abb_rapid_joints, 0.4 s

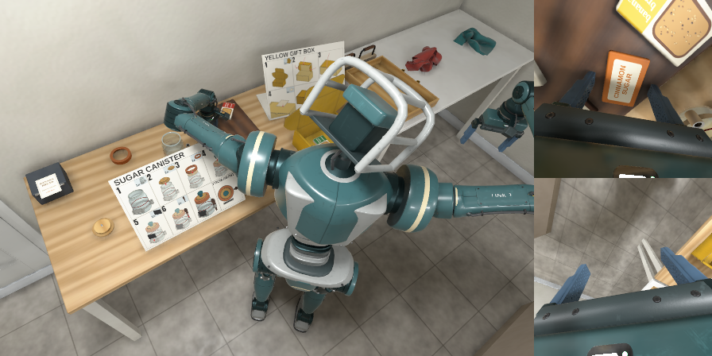R joints 7 114 7 101 116 -99 13, 346 -461 401, 0 0 -100, 0 100 0, 110. L joints 79 65 -111 68 -83 59 -104, 455 516 33, 1 1 -100, -96 28 0, 82. Torso joints 450. Base. Camera -498 112 1159, 57 7 -82, 22 -97 7
T_ROB_R: MoveAbsJ [6.9,113.8,7.3,101.1,116.4,-98.8,13.2], vmax, fine, tool0;
T_ROB_R: g_MoveTo 110.0;
T_ROB_L: MoveAbsJ [79.3,65.2,-111.4,68.3,-82.7,59.1,-104.1], vmax, fine, tool0;
T_ROB_L: g_MoveTo 82.0;
Set_torso [450.0];
Set_base [0.0,0.0,0.0];

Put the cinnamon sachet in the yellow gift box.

T_ROB_R: MoveAbsJ [6.8,113.9,7.3,101.1,116.4,-98.7,13.3], vmax, fine, tool0;
T_ROB_L: MoveAbsJ [78.2,64.5,-111.3,67.3,-82.3,58.2,-104.5], vmax, fine, tool0;
Set_base [-0.3,0.0,0.0];
